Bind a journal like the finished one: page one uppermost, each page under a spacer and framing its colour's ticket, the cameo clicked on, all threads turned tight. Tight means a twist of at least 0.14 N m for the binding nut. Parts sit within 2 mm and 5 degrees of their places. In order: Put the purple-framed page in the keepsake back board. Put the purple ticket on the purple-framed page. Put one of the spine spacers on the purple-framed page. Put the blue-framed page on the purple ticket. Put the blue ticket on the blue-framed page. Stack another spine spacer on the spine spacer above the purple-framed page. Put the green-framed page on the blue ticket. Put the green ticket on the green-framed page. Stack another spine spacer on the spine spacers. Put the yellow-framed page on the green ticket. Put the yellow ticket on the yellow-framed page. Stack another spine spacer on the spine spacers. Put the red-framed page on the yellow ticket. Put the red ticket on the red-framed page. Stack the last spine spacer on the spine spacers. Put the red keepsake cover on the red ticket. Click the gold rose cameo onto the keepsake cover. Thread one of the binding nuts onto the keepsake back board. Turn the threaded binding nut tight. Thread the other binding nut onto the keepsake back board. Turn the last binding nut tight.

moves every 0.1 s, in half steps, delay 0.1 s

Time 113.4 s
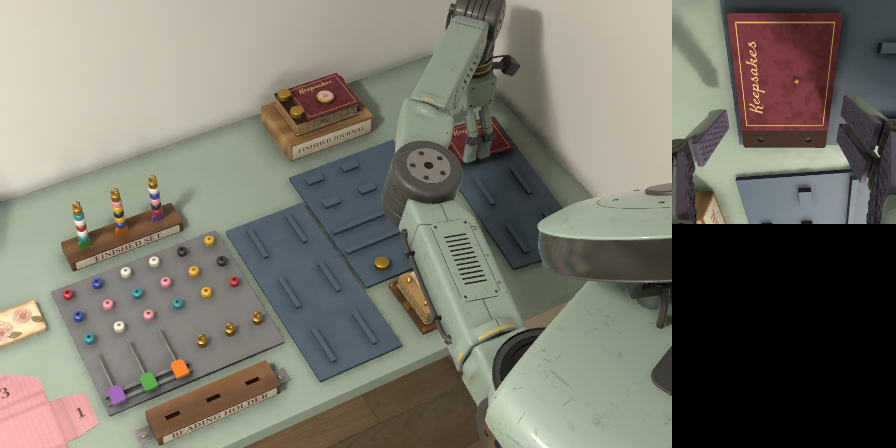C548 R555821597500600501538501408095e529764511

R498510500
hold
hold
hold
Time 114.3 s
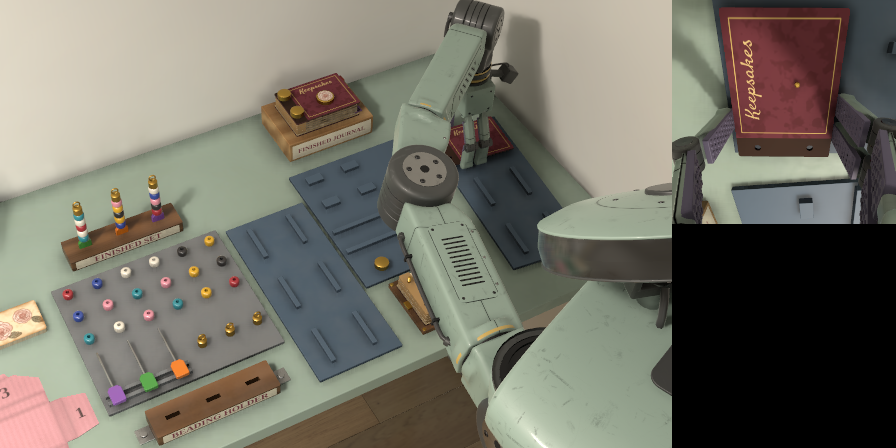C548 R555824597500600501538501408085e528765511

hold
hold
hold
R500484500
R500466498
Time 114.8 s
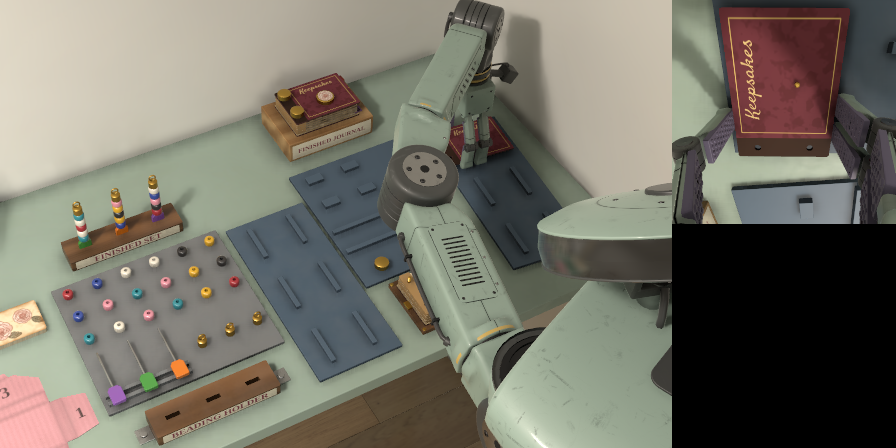C548 R555824597500600501538501408085e528765511

R498448484500498500500
R494442464
R486458434498496500500
R482482412
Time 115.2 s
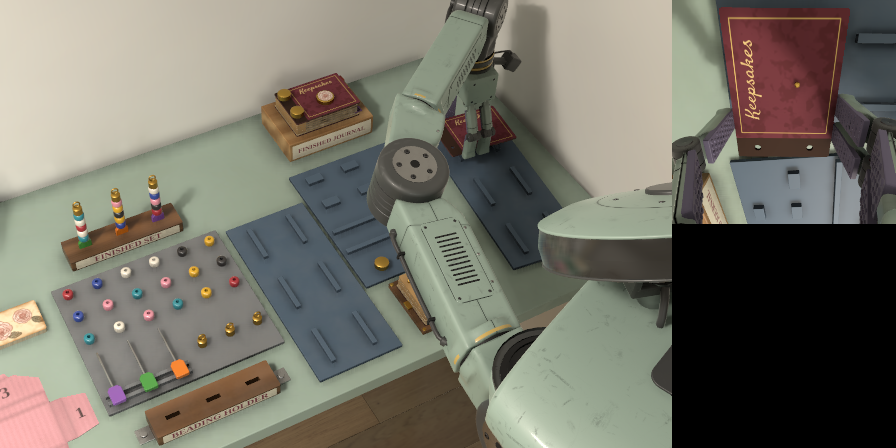C548 R554814592500600501539501408085e524760508

R479498400498496498500
R479500396
R481500394498496498500
R481500396
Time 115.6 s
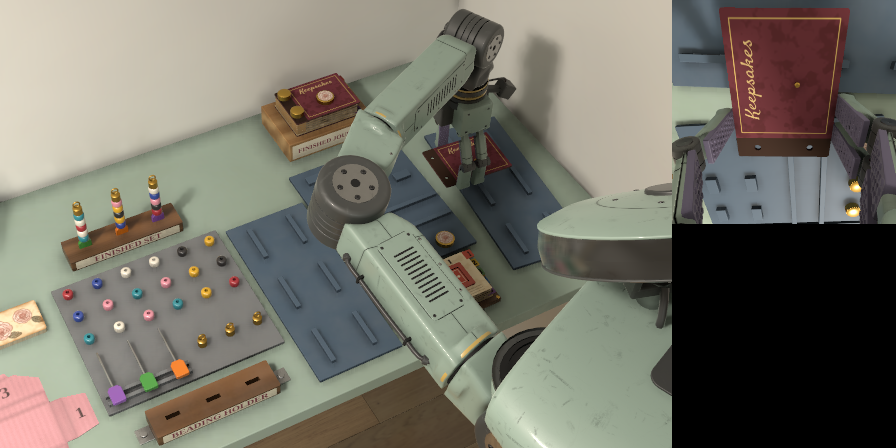C548 R549813572500600501541501409085e505756495

R481502398498496500500
R481502396
R481500394496496500500
R481500394e448498424
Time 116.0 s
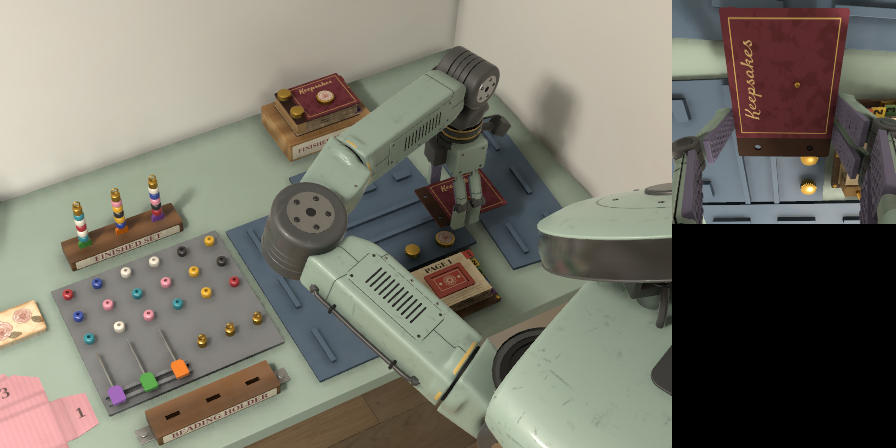C548 R545813548500600501544501410085e488752477

R481500396498496498500
R481502396498496498500
R481504400
R484508414498498500500
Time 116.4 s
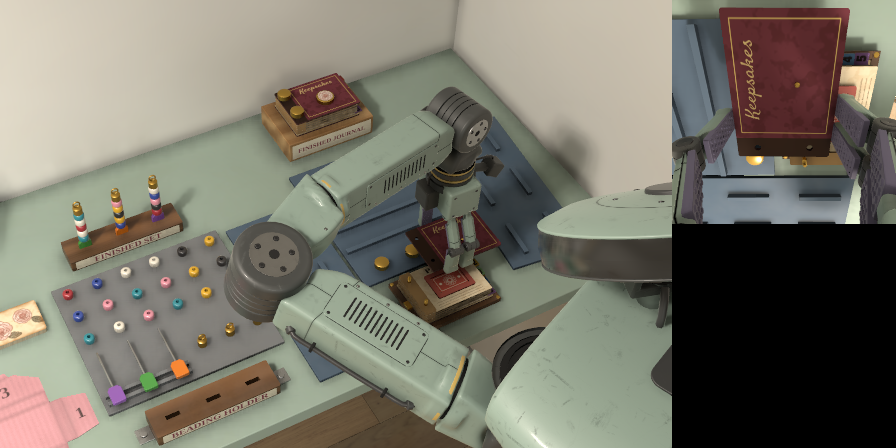C548 R541813526500600501546501411085e479752460

R488510436498498500500
R492510458498498500500
R496506480
hold
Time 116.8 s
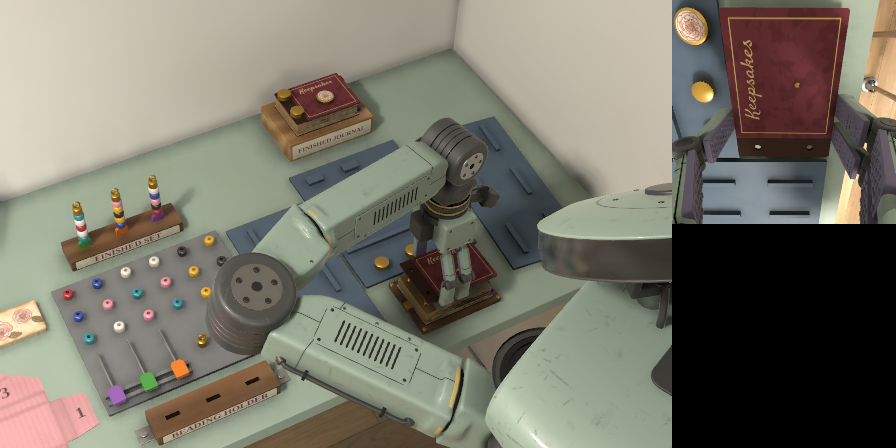C548 R539815517500600501547501412085e476752452

hold
hold
R500504500
R500508500
R500512500
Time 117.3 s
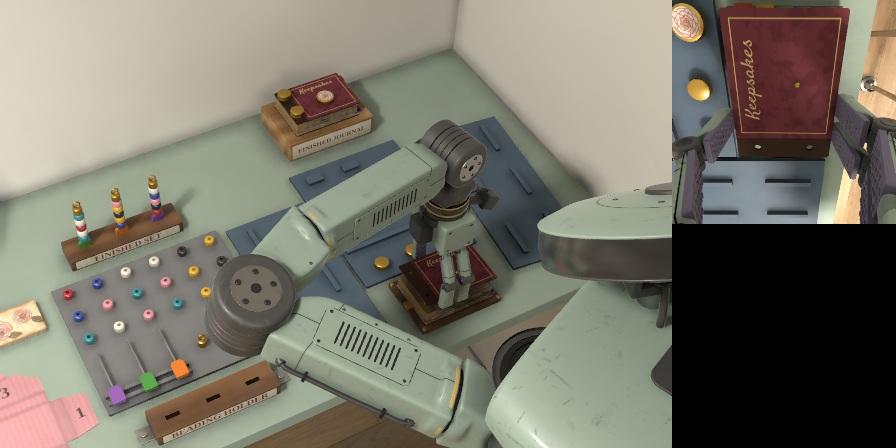C548 R539815516500600500547500412085e476753451

R500514500
R500516500
R500514500
R500510500
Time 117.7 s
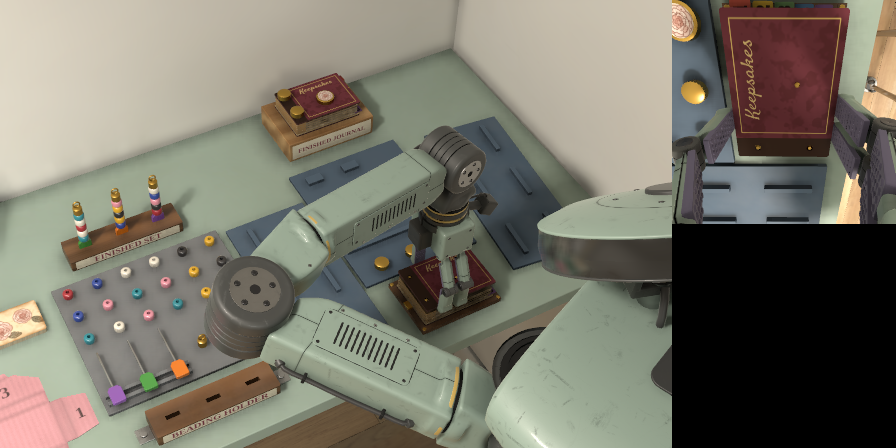C548 R539818516500600500547500412085e475754452

hold
hold
hold
R500500500500500500510
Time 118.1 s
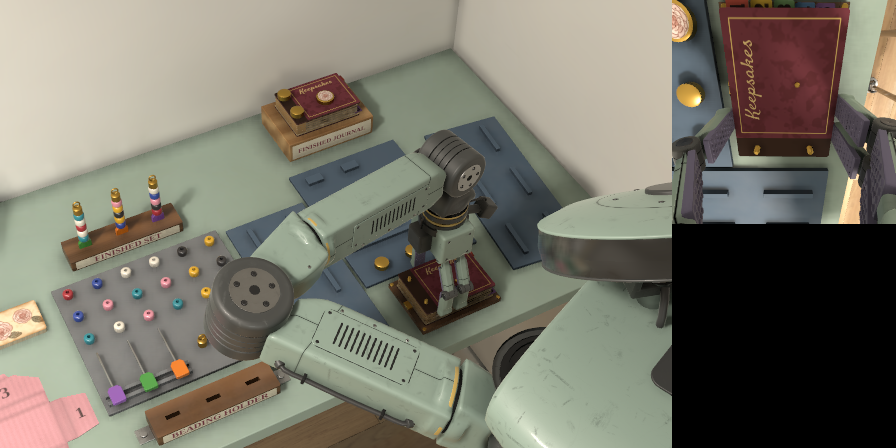C548 R539819516500600500547500412085e475754452

R500500500500500500508
hold
hold
hold
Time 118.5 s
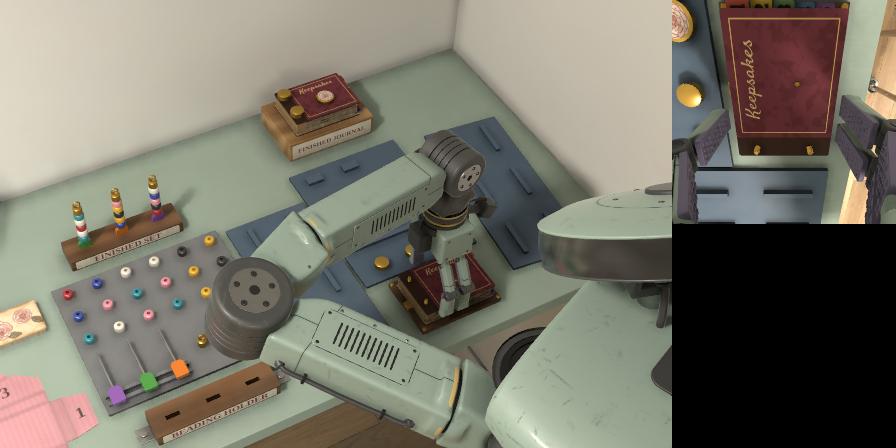C548 R539819516500600500547500412093e475754452

hold
R500482502
R500466506500500500460
R506458530500500500460
R514466556500500500460
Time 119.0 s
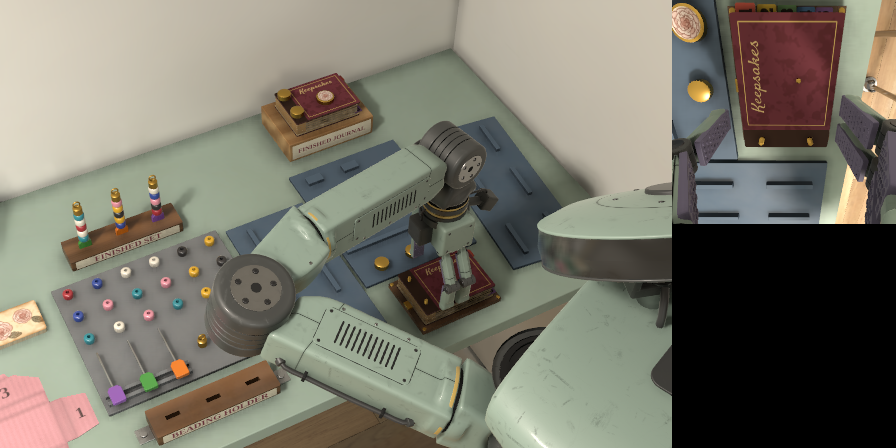C548 R539814519500600501547500412089e477752453

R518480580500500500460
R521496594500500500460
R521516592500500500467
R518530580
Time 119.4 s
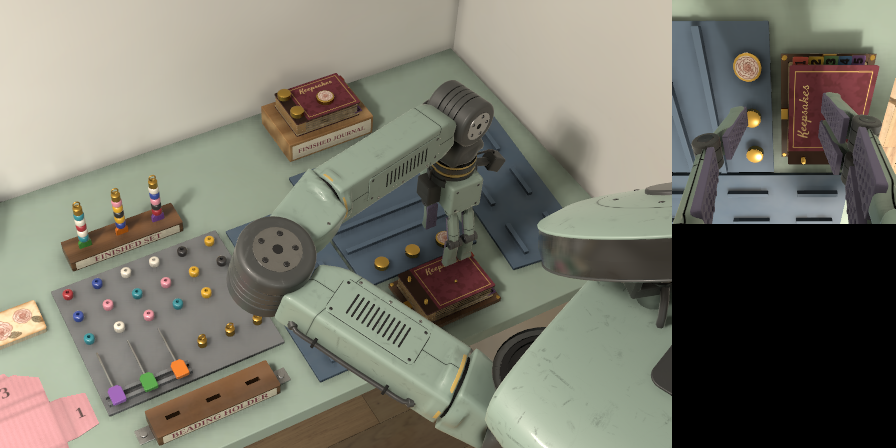C548 R543811534500600500547500412060e481751465

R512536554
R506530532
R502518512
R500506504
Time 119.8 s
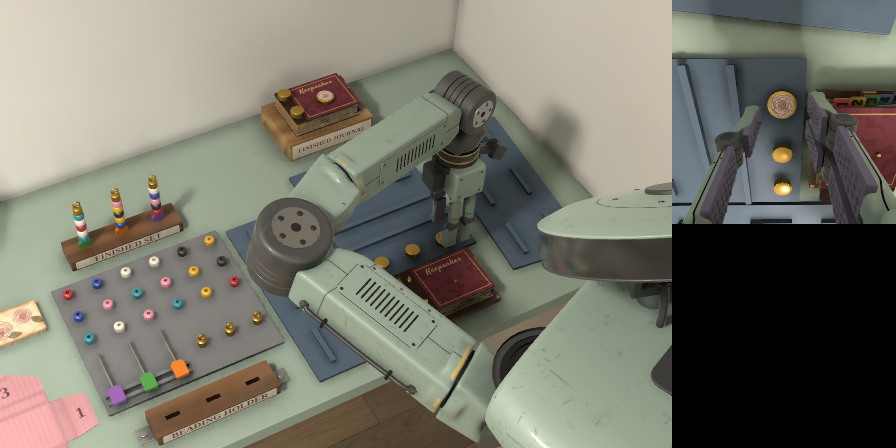C548 R545818544500600500547500412041e486754475

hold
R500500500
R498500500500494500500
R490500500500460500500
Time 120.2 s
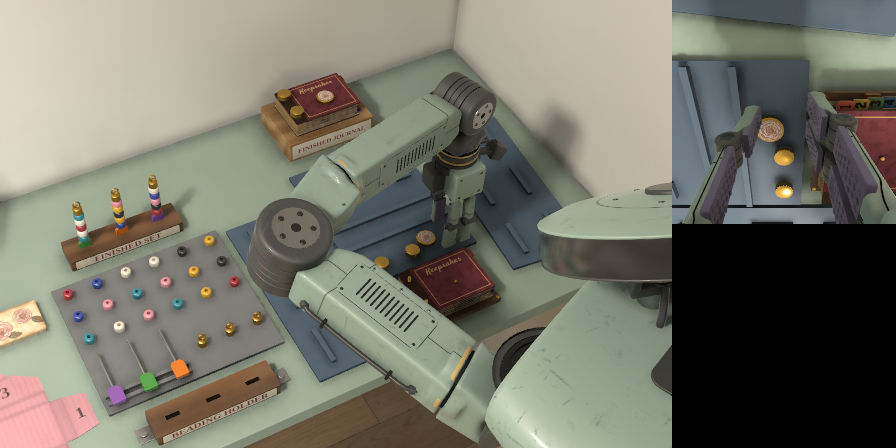C548 R545818545500600500548500412041e487754475

R480500500500424500500
R476500500500404500500
R476500500500402500500
R476500502500402500500
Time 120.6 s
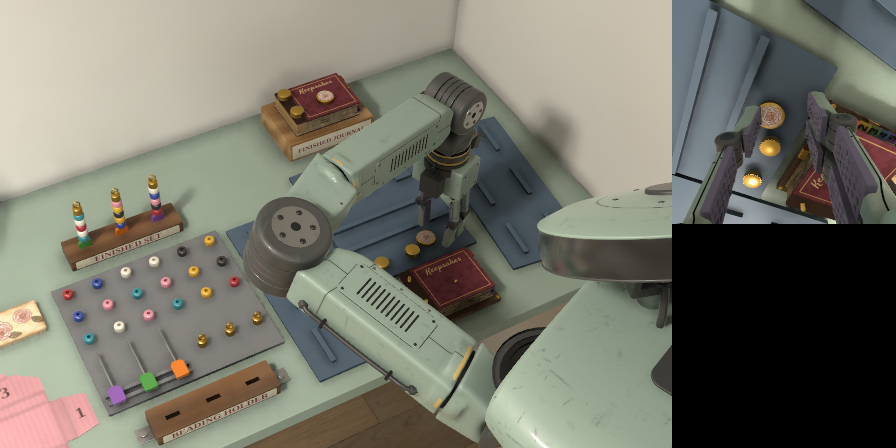C548 R541818545500600500586500449041e486752473

R478500500500412500500
R486500500500444502500
R496500500
R500500500500498500500
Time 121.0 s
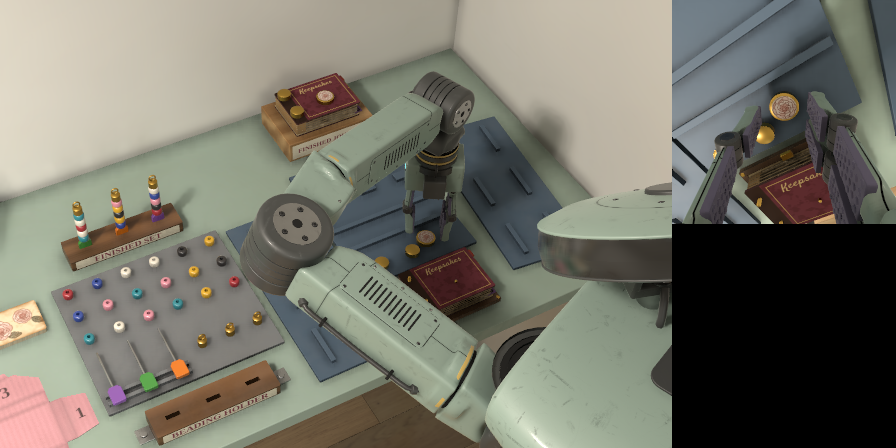C548 R537818545500600500600500497041e486748471

hold
R500502500
R502514500
R500526500
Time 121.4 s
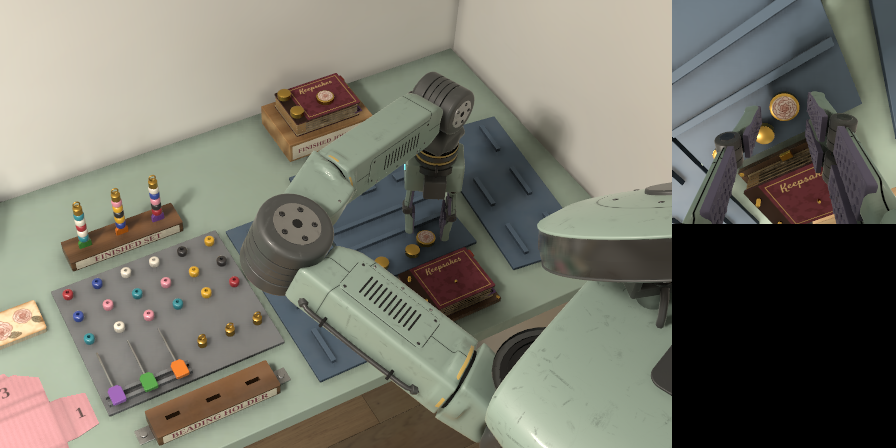C548 R537818545500600500600500497041e486748471

R500528498
R500520500
R500510500
hold
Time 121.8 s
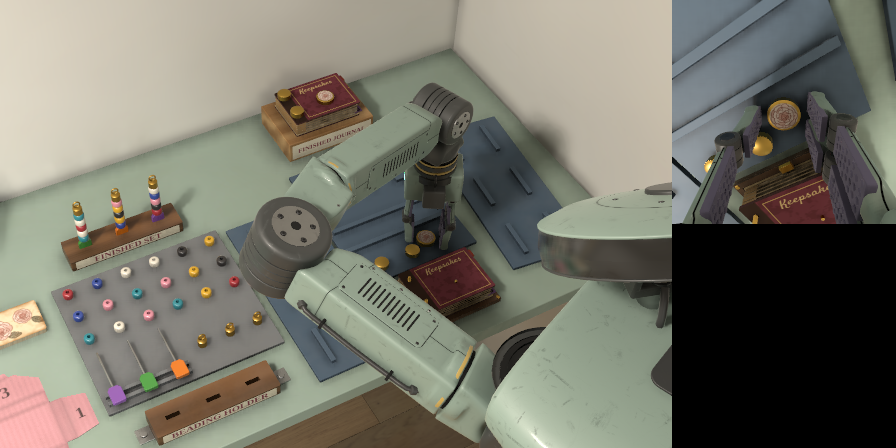C548 R537823545500600500600500497041e485750472

hold
R500500500500500500478
hold
hold
hold
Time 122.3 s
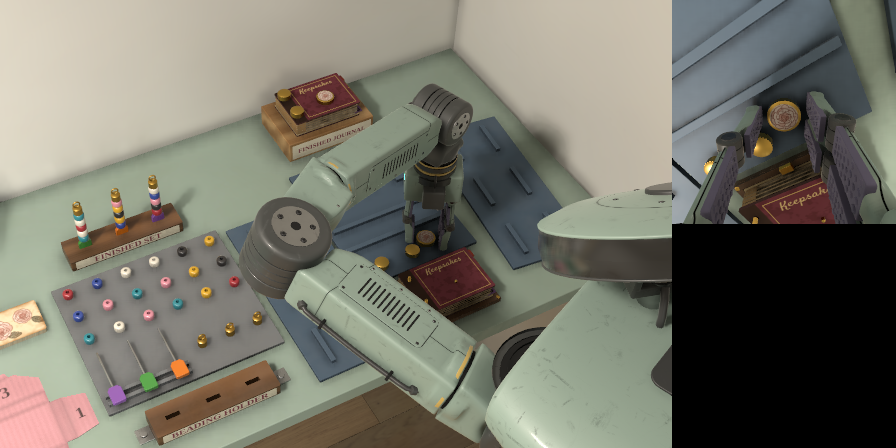C548 R537823545500600500600500497036e485750472

hold
hold
hold
hold
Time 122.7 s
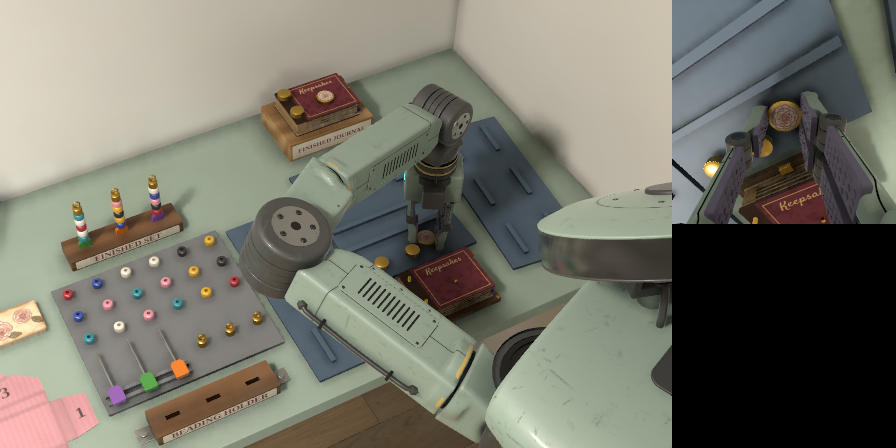C548 R537823545500600500600500497028e485750472

hold
hold
R500484500
R502464498500502500500
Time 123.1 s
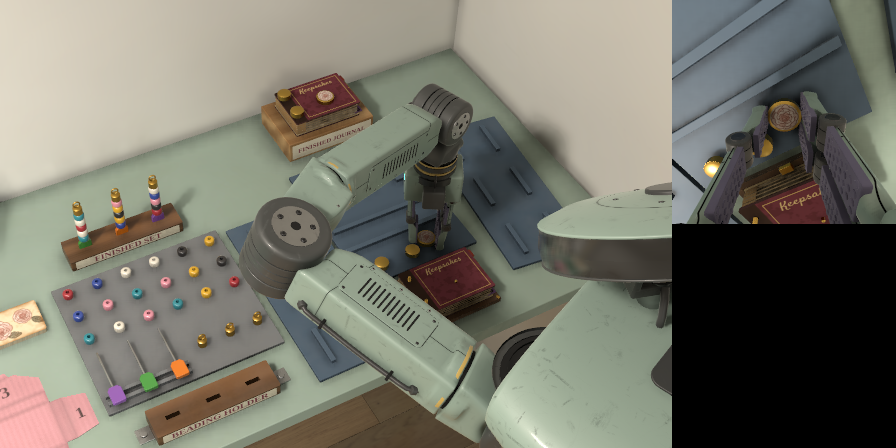C548 R537823545500600500600500497028e485750472

R506448484500508500500
R512444464500516500500
R522460436500520500500e484490462
R530482414500522500500e470524460
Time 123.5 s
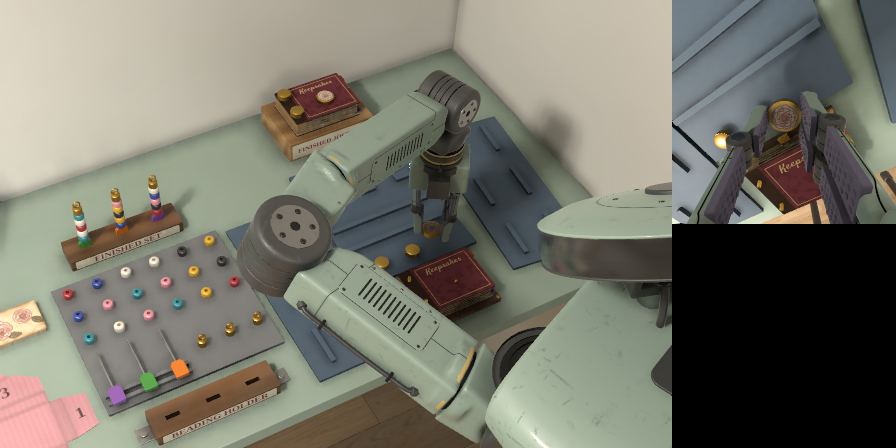C548 R539813540500600501599500489028e485746468

R531502408498522500500e470532462
R528508414498522500500e476520464
R522510434498516500500
R516510458498510498500
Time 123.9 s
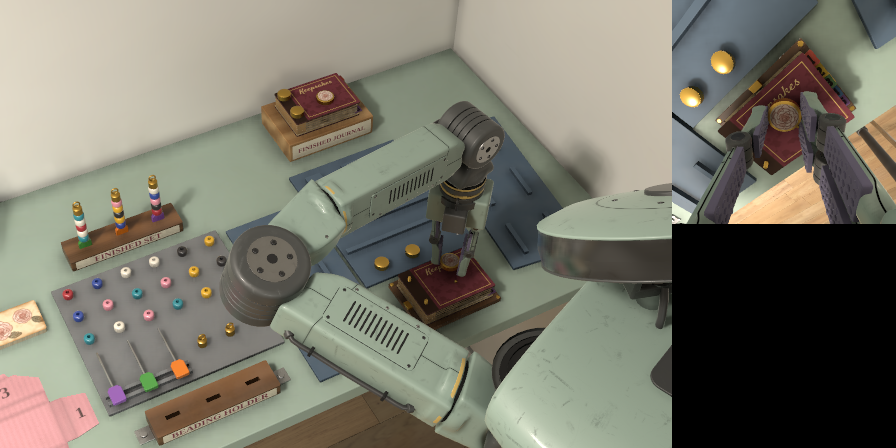C548 R545813521499600501596501473028e479749459

R508508480
hold
hold
R500500500
R500502500
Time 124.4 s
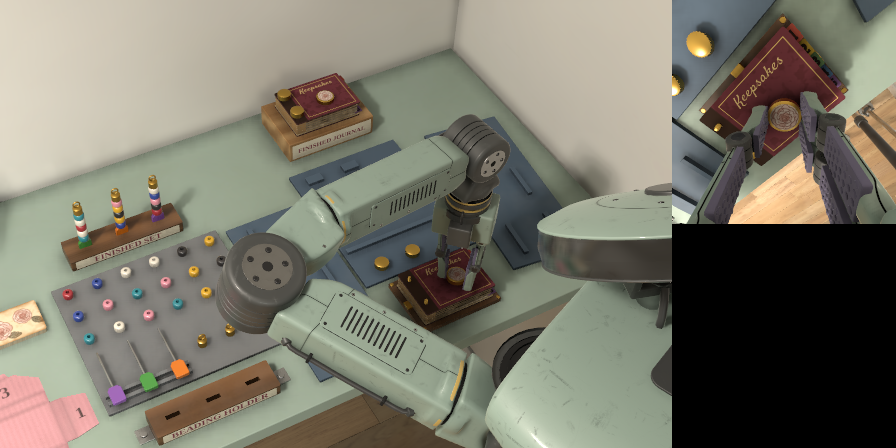C548 R547814518500600500596500471028e479750458

R500506500
R500510500
R502512498
R502510498
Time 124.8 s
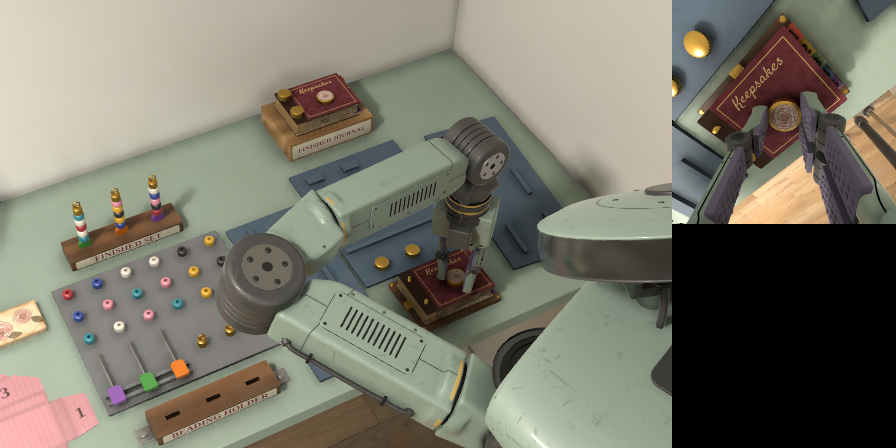C548 R546815518500600500596500471028e479751458

R500512500
R500516500
R500522500
R500528500
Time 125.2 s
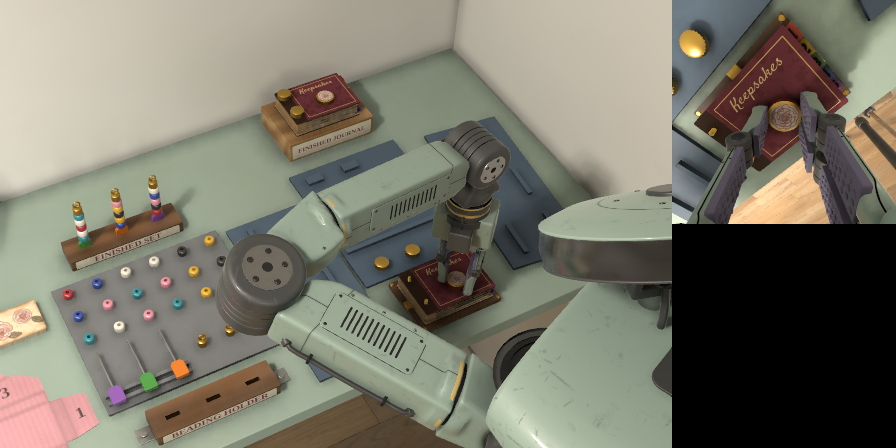C548 R547816518500600501596500471028e479751458

R498532500
R500534500
R500534500498502500500
hold
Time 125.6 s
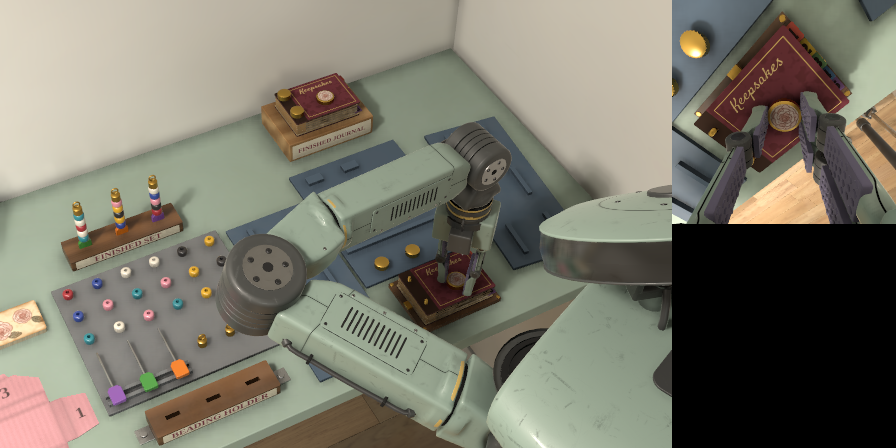C548 R547817518499600501596501471028e479751458

hold
R500520500
R500508500498500498507
R500502500
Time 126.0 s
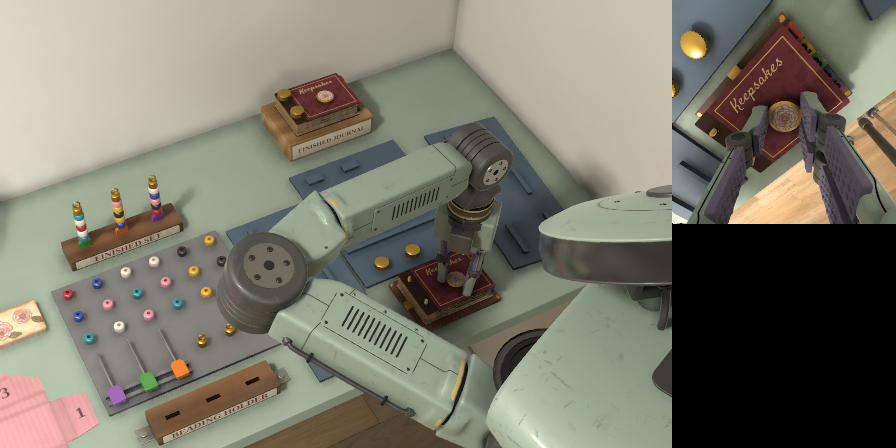C548 R547817518499600501596502471028e479751459

R500496500
hold
hold
hold
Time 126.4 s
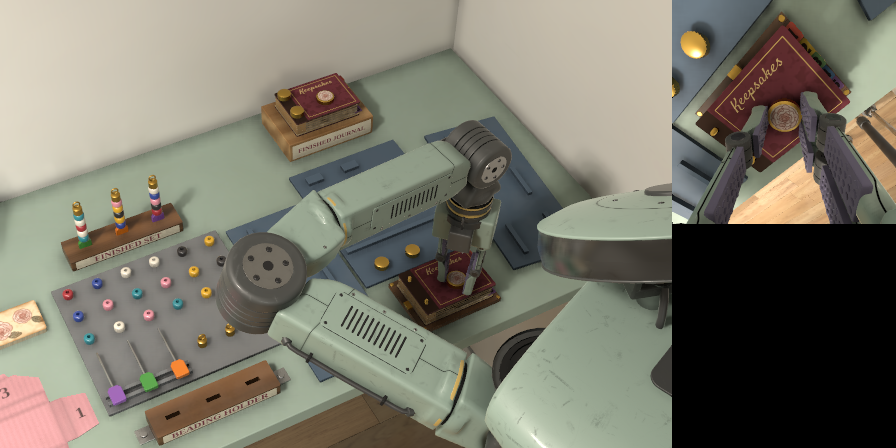C548 R547816518500600501596501471028e479751458

R498500500
R498502502
hold
R500502502500500500510
R498502500500500500509
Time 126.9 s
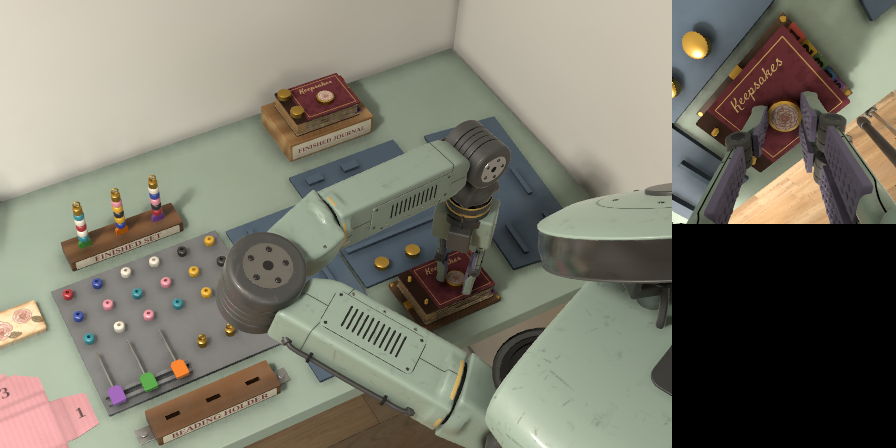C548 R546816518499600501596501471028e479750458

hold
hold
hold
hold
R498484504500496498500
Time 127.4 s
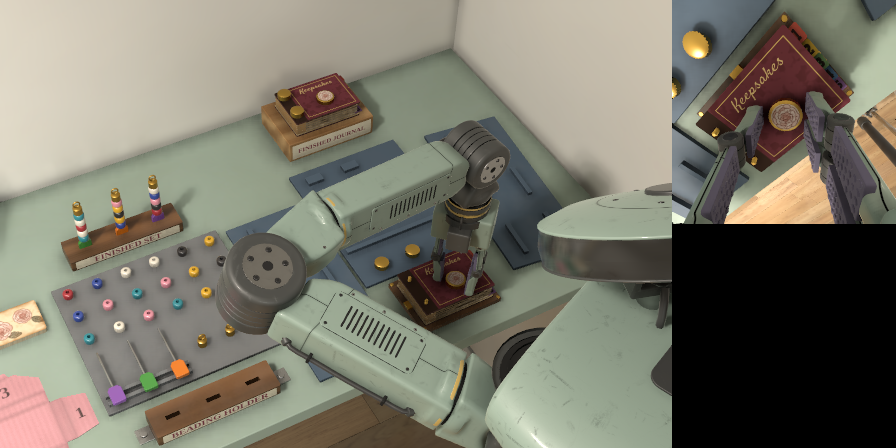C548 R546816518499600501596501471037e479751458

R494470510500486498495
R480472528500454500500
R466482544500422502500
R458494556500404500500e506496512
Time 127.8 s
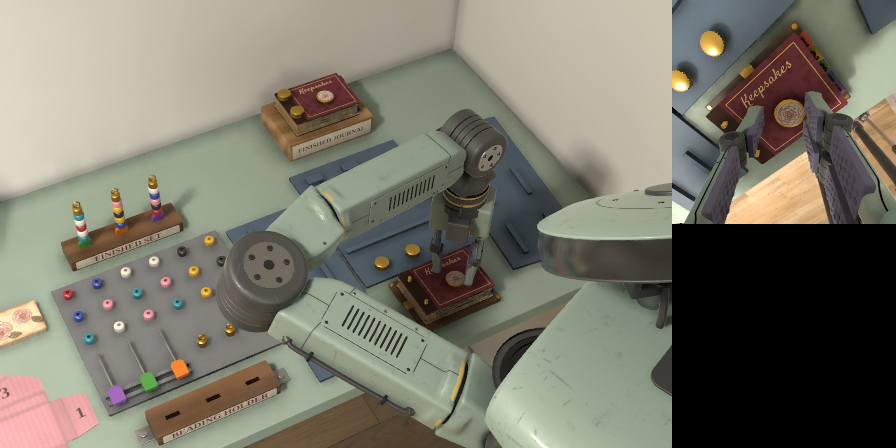C548 R545812521500600501599500484033e479748458

R458502556500402500500e500518518
R460518554500402500500e504514520
R464528550500404500500e508500518
R472530538502420502500e506500514
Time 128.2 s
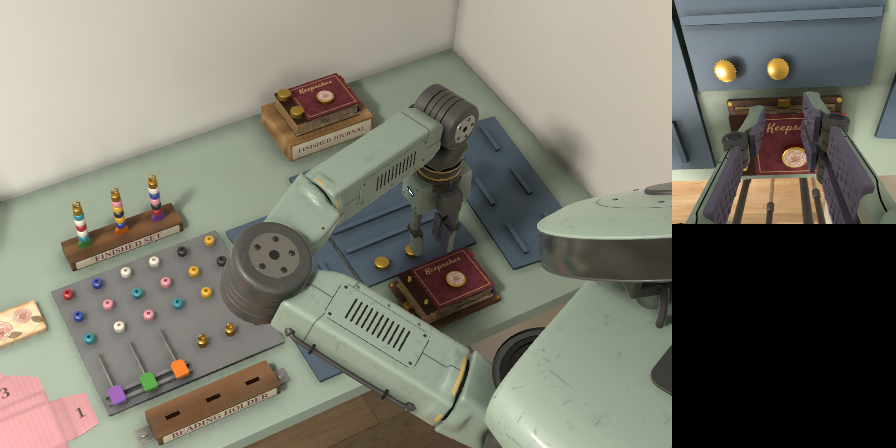C548 R535813533500600500581500558032e481748462

R482528524502442502500e504500510
R494518510502470500500
R498506502
R500500500500498500500
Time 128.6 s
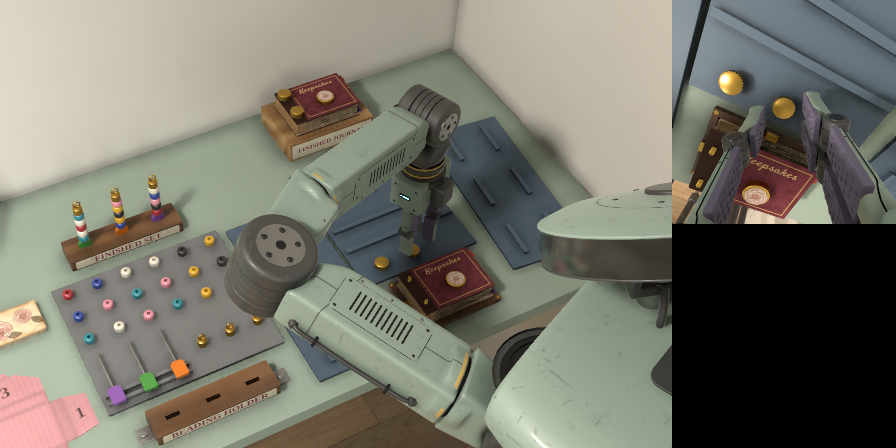C548 R532818538500600500556500583032e481748463

hold
R500500500
R500502498
R500514498
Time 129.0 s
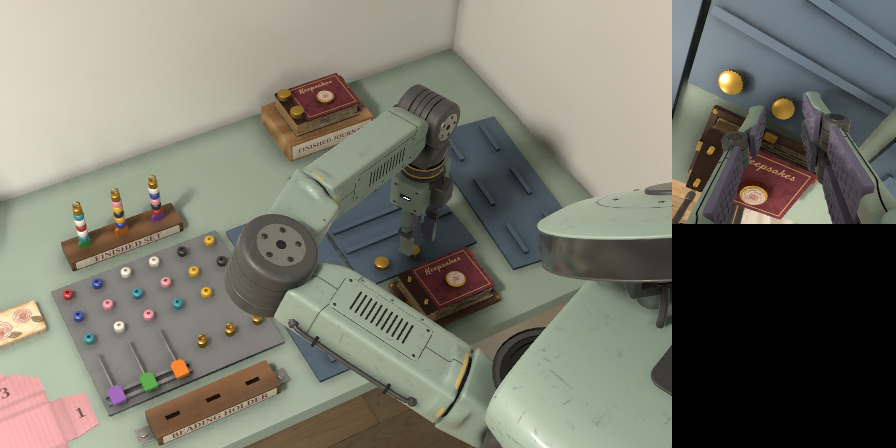C548 R532818537500600500555500583032e481748463

R500526500
R500528500
R500520500
R500510500
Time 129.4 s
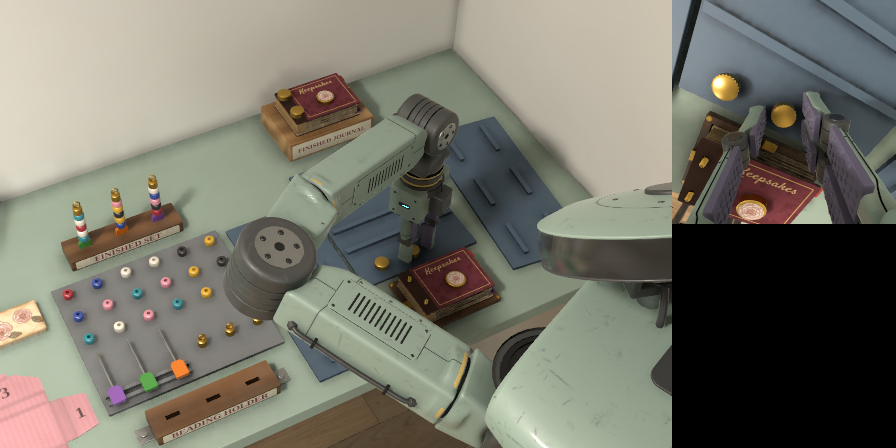C548 R532823537500600500555500583032e481751464

R500504500
hold
R500500500500500500483
hold
hold
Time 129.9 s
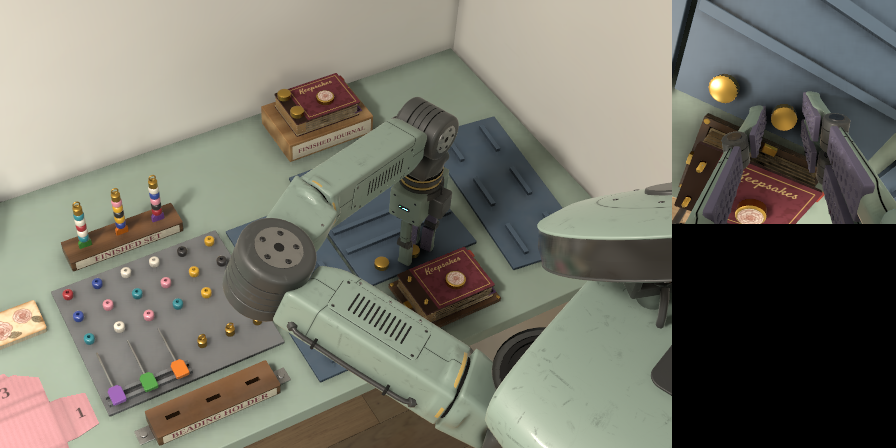C548 R532823537500600500555500583032e481751464

hold
hold
hold
hold
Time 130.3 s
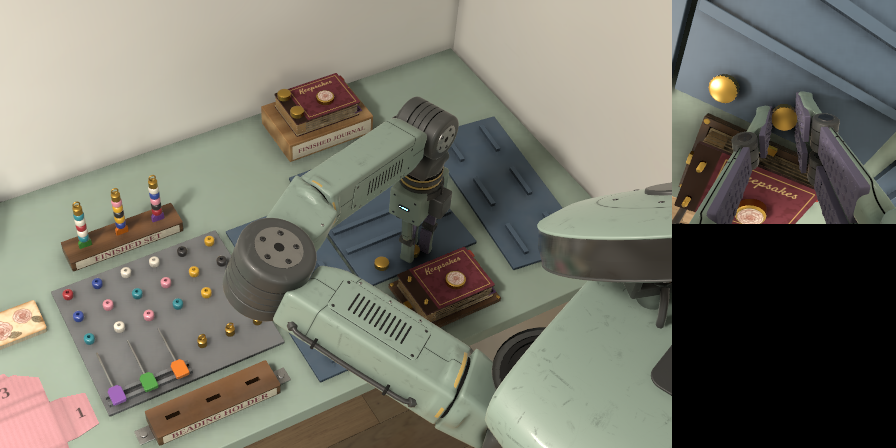C548 R532823537500600500555500583020e481751464

hold
R500482500500494500500
R500460496500484500500
R498444478500454500500e498474474
R494444456500424500500e488484458
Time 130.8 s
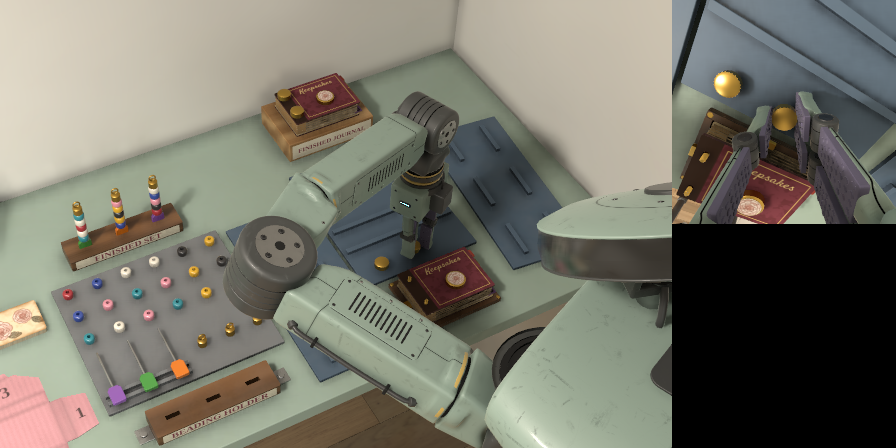C548 R532819537500600500551500586020e481748463

R490464432500404500500e476502440
R490488418500404500500e474510432
R492506430498422500500e482502442
R494508452498446500500
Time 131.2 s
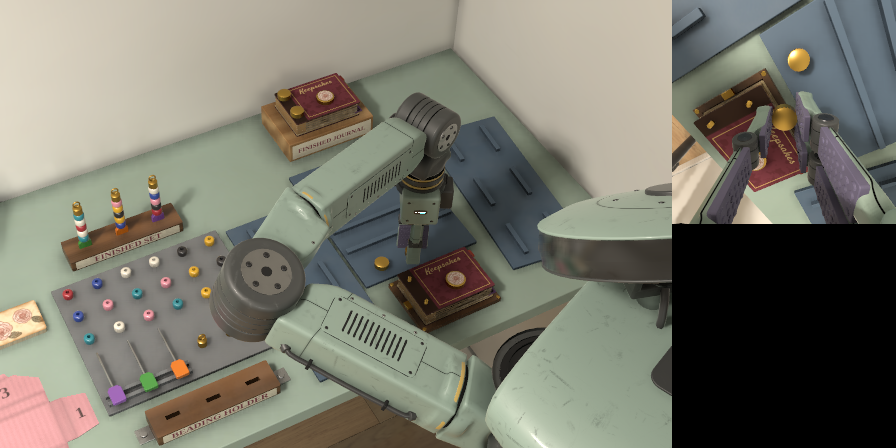C548 R530812525500600501493499600020e477747451

R498506474498470500500
hold
hold
hold
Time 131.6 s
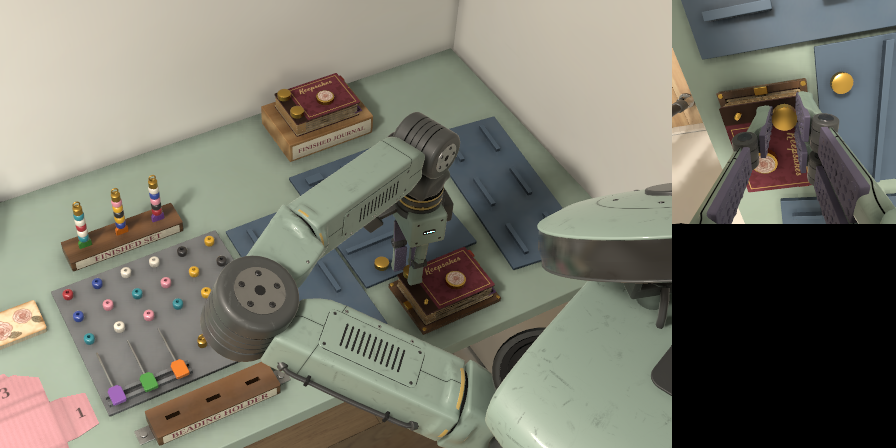C548 R530813518500600500468500595020e476746445

R500504502500486500500
R500506502500472500500
R500508500500466500500
R500510500500468500500
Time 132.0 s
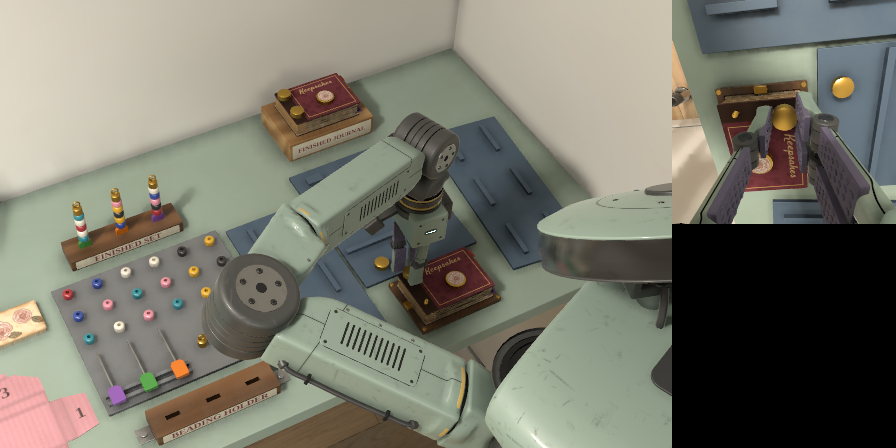C548 R529814518500600500456500590020e477745446

R500510500500480500500
R500510500
hold
hold
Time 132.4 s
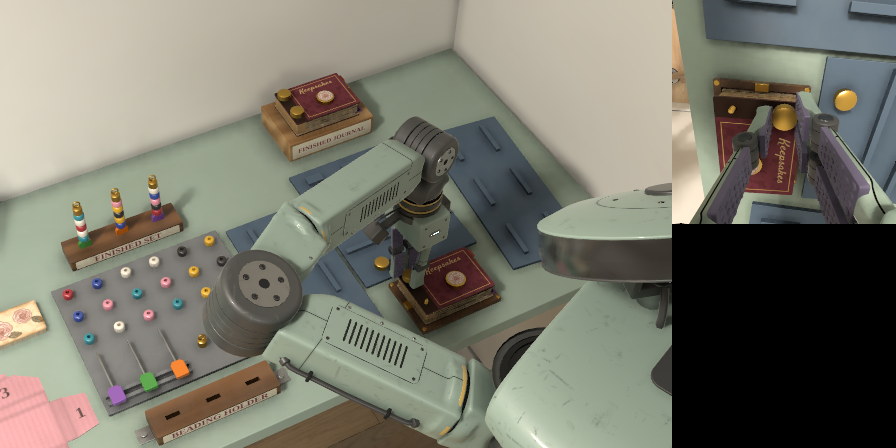C548 R529816518500600500445500584020e477744446

R500502500500524498504
R500502500500550498500
R500502500500580500500e488534502
R500502500500600500500
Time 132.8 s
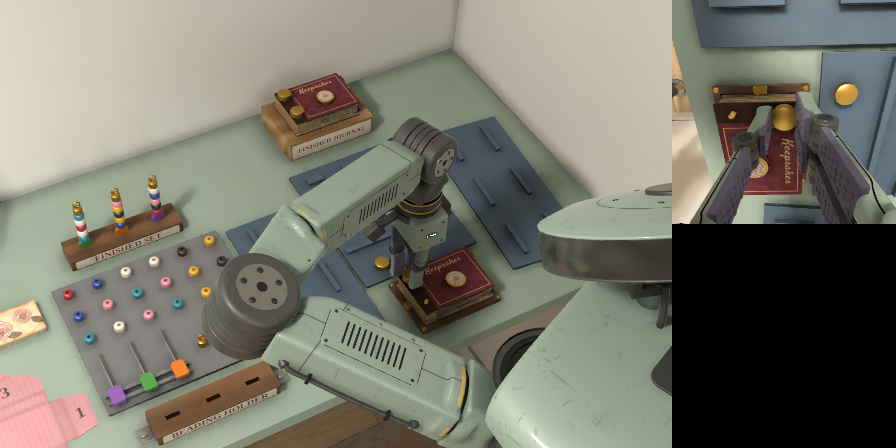C548 R529816518500600500466500594020e476748446

R500502500500612500500
R500502500500616500500
R500502500500616498500
R500502500500614498500
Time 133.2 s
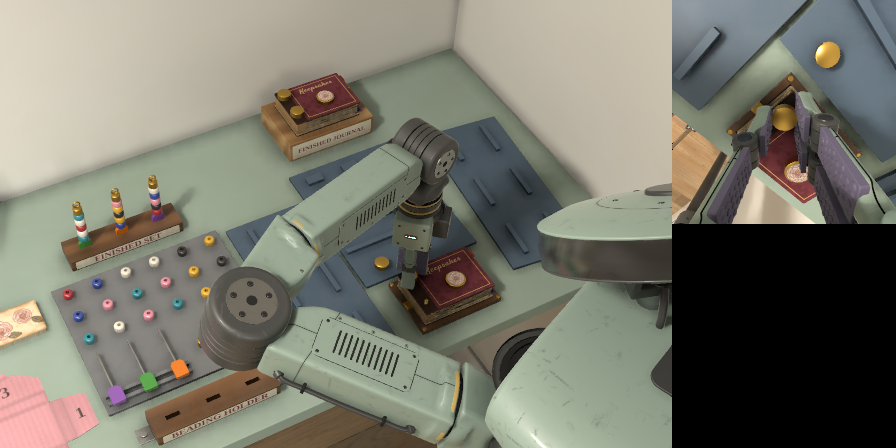C548 R529816518499600500534500594020e474753447

R500502500500616500500e494538508
R500502500500616500500
R500502500500618500500
R500502500498616500500
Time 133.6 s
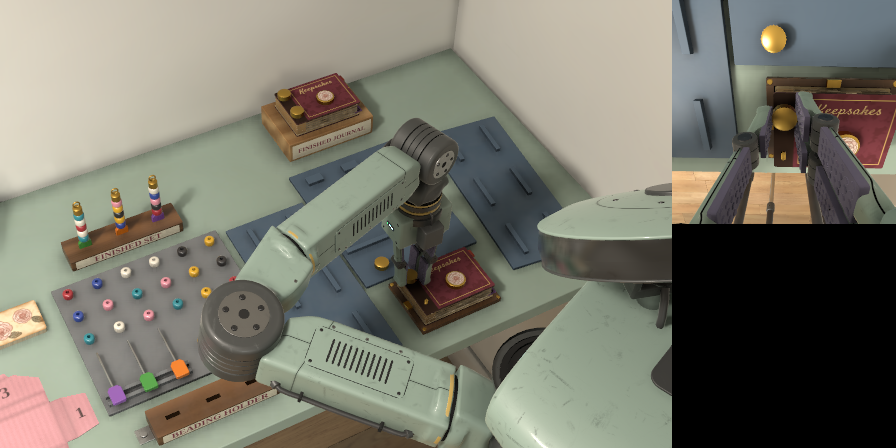C548 R529816518500600500592500540020e473760448

R500502500498614500500
R500502500500614500500e500532510
R500502500500614500500
R500502500500616500500
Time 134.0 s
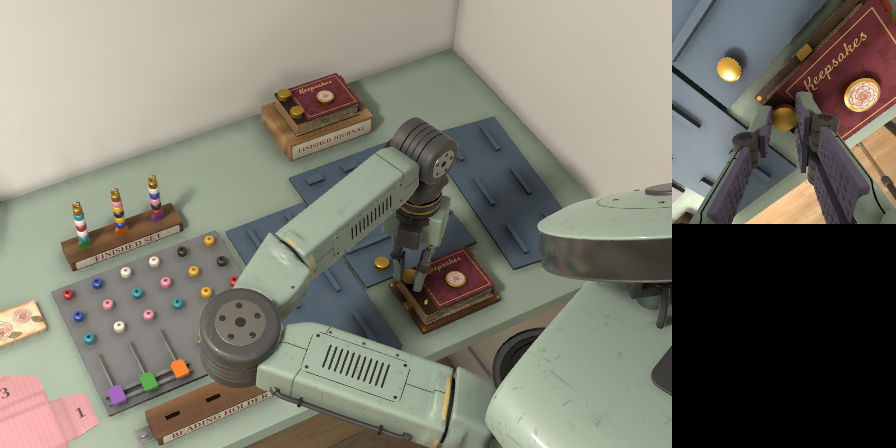C548 R529816518500600500592500460020e472765449

R500502500500616500500e500496498
R500502500500614500500e500488496
R500502500500618500500
R500502500500614500500
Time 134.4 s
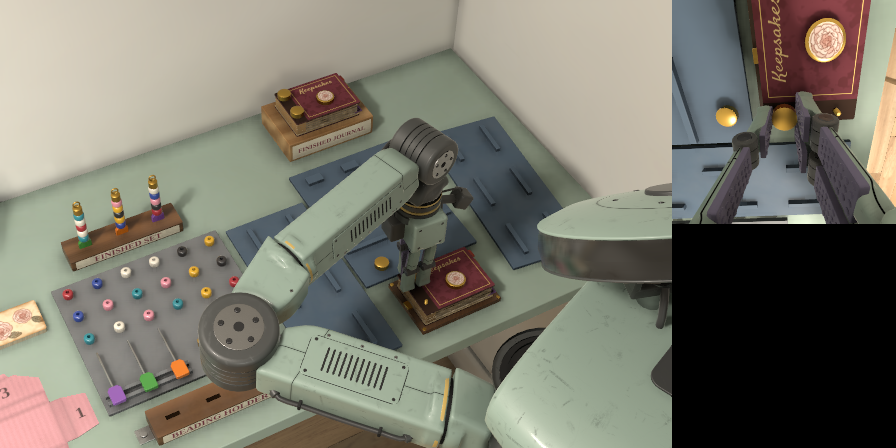C548 R529816518500600500533500405020e472767449

R500502500500616500500e502492500
R500502500498614500500
R500502500500616500500
R500502500500616500500
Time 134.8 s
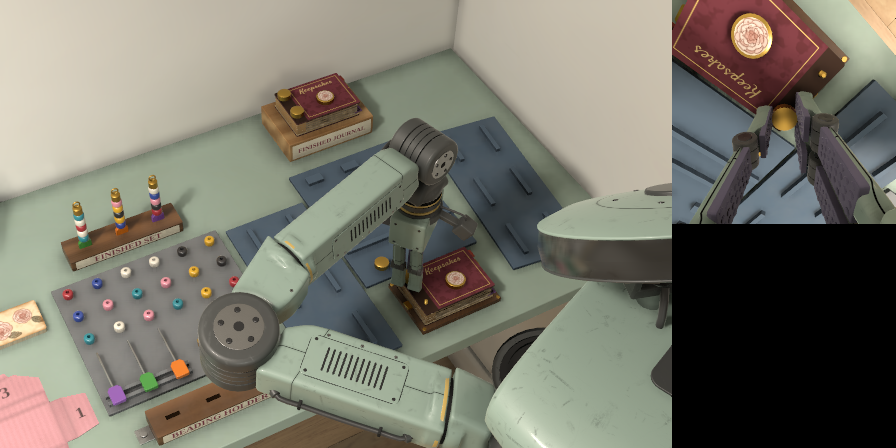C548 R529816518500600500454500411020e472767449

R500502500500616500500e502496502
R500502500500616500500e502482498
R500502500500616500500
R500502500500612500500
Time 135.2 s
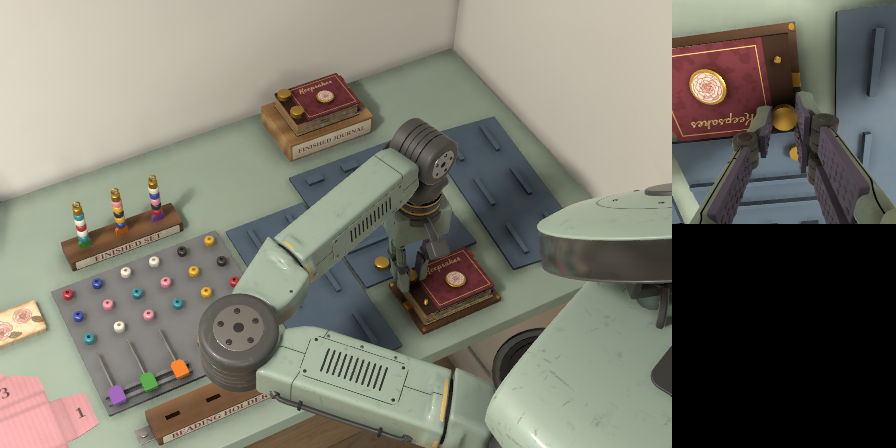C548 R529816518500600500404500473020e472767449

R500502500500592500500
R500502502500568500500
R500502502500538500500
hold
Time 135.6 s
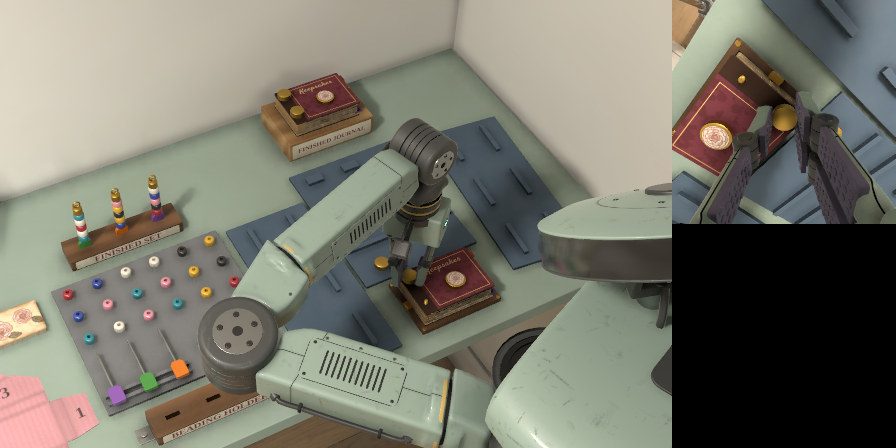C548 R529816518500600500408500538020e472770450

hold
hold
R500502500500476500510
R500502500500450500508
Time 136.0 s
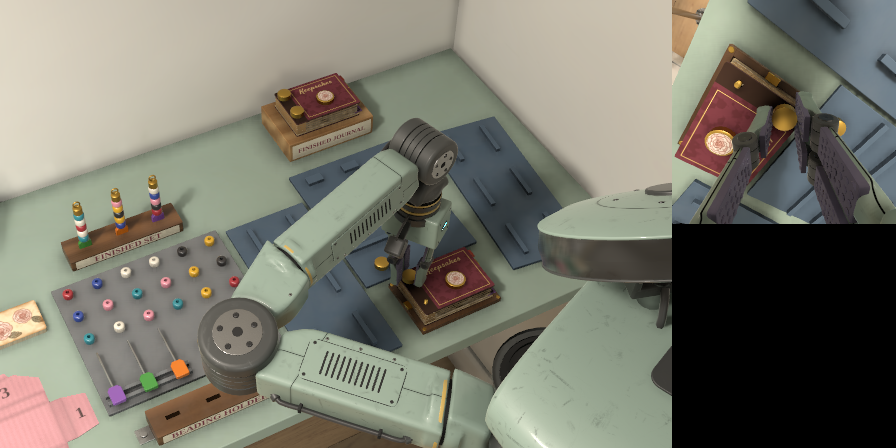C548 R529816518500600500410500544020e472770450

R500502500500420500500
R500498500500398500500
R500498500500386500500
R500500502500386500500
